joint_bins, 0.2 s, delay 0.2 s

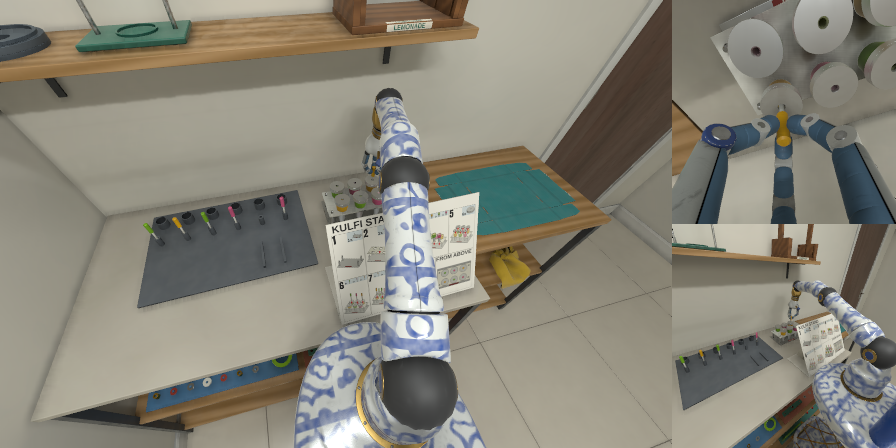R joints 15 65 -1 32 3 76 -57, 713 -171 160, 12 1 -99, 76 65 10, 9, tips 0 -13 147, 11 6 147, -11 6 147. Torso joints 594. Base. Head -14 50. Camera 15 133 763, 62 -15 -77, -23 -97 0

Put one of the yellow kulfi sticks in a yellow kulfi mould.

128 128 128 128 128 128 128 30 128 125 128 132 130 128 125 130 128 128 128 128 128 128 128
